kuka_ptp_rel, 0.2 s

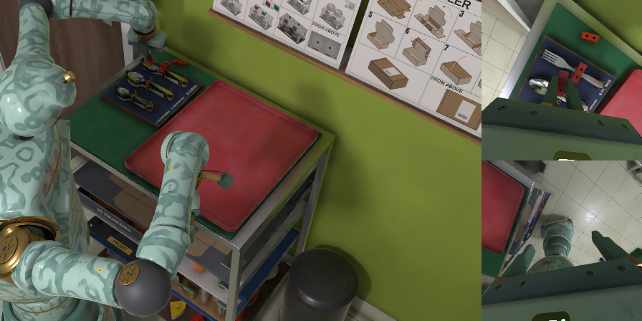R joints 132 38 -99 116 -96 110 -140, 386 -142 1151, 0 0 -100, 0 -100 0, 110. L joints 60 99 -63 101 106 -88 96, 365 614 974, 11 22 -97, 90 -44 0, 15. Torso joints 321. Base. Camera 300 -908 2225, 17 64 -75, 98 -17 7

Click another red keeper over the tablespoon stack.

L: PTP_REL {A1 -0.77, A2 3.10, A3 -2.20, A4 9.21, A5 -4.17, A6 5.91, A7 -5.11}
L: GRIP(7.4)
